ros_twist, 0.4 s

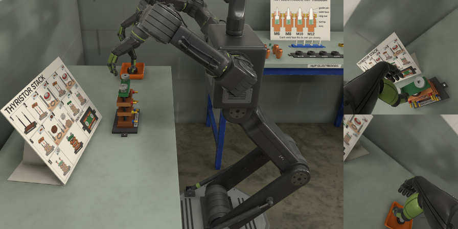R 432 -332 228, -1 1 -100, 100 1 -1, 42, tips 15 18 124, 21 75 125, 4 75 125, -13 76 121, -27 78 109. L 432 6 228, -1 6 -100, -99 -13 0, 44, tips 15 -18 124, 21 -77 126, 4 -76 126, -12 -77 122, -28 -78 109. Base. Camera 290 1220 755, -3 -86 -51, -100 3 2

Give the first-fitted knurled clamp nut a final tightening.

right_twist: {linear: {x: 0.000, y: 0.000, z: 0.000}, angular: {x: 0.00, y: 0.00, z: 0.00}}
right_gripper: {position: 0.042}
right_thumb: {thumb_x: 0.000, thumb_y: 0.000, thumb_z: 0.000}
right_index: {index_x: 0.000, index_y: 0.000, index_z: 0.000}
right_middle: {middle_x: 0.000, middle_y: 0.000, middle_z: 0.000}
right_ring: {ring_x: 0.000, ring_y: 0.000, ring_z: 0.000}
right_little: {little_x: 0.000, little_y: 0.000, little_z: 0.000}
left_twist: {linear: {x: -0.001, y: -0.059, z: 0.000}, angular: {x: 0.01, y: 0.01, z: 1.50}}
left_gripper: {position: 0.044}
left_thumb: {thumb_x: 0.000, thumb_y: 0.000, thumb_z: 0.000}
left_index: {index_x: 0.000, index_y: 0.000, index_z: 0.000}
left_middle: {middle_x: 0.000, middle_y: 0.000, middle_z: 0.000}
left_ring: {ring_x: 0.000, ring_y: 0.000, ring_z: 0.000}
left_little: {little_x: 0.000, little_y: 0.000, little_z: 0.000}
cmd_vel: {linear: {x: 0.000, y: 0.000}, angular: {z: 0.000}}
